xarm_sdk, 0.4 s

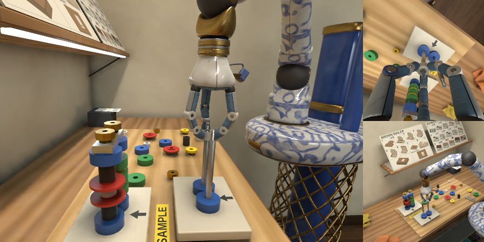R 508 221 172, 0 0 -100, 28 96 0, 20, tips 0 -18 145, 15 9 145, -15 9 145. Base. Camera 713 600 300, -35 -91 -25, -94 35 4
arm.set_servo_cartesian([508.4, 221.1, 171.9, -179.9, 0.0, 163.8])
arm.set_gripper_position(117)
arm.move_thumb(0.0, -18.0, 145.2)
arm.move_index(14.8, 8.7, 145.1)
arm.move_middle(-15.5, 9.4, 144.9)
base.move(0.0, 0.0, 0.0)

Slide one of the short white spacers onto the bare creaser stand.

arm.set_servo_cartesian([509.5, 221.1, 112.0, -180.0, 0.1, 163.8])
arm.set_gripper_position(29)
arm.move_thumb(0.0, -4.8, 138.9)
arm.move_index(-0.5, -1.1, 136.0)
arm.move_middle(-0.2, -0.4, 135.8)
base.move(0.0, 0.2, 0.0)
